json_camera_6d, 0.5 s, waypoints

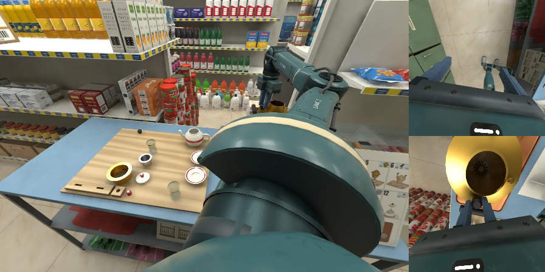R 278 -150 727, 1 78 62, 31 59 -75, 24. L -545 334 -22, 0 79 62, 45 -55 70, 110. Base. Head -63 38. Camera 1383, 0 -79 -62
{"right": {"position": [0.278, -0.150, 0.727], "rotation": [0.951, -0.196, 0.237, 0.308, 0.589, -0.747], "gripper": 0.024}, "left": {"position": [-0.545, 0.334, -0.022], "rotation": [-0.891, -0.280, 0.359, 0.455, -0.548, 0.702], "gripper": 0.110}, "base": [0.000, 0.000, 0.000], "head": [-1.098, 0.663]}

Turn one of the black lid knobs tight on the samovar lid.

{"right": {"position": [0.279, -0.150, 0.728], "rotation": [0.999, -0.026, 0.030, 0.040, 0.622, -0.782], "gripper": 0.018}, "left": {"position": [-0.545, 0.334, -0.022], "rotation": [-0.891, -0.280, 0.359, 0.455, -0.548, 0.702], "gripper": 0.110}, "base": [0.000, 0.000, 0.000], "head": [-1.096, 0.663]}
